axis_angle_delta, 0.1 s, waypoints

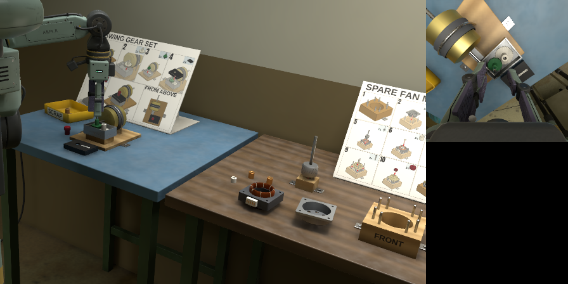R 661 77 110, 0 0 -100, -69 -72 0, 37. Base. Camera -435 -844 554, 84 41 -34, 47 -88 10

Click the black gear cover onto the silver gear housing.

position: -2.7 -0.3 -0.8; rotation: 0.01 0.00 1.00 13.1; gripper: 7.4
base: 0.0 0.0 0.0
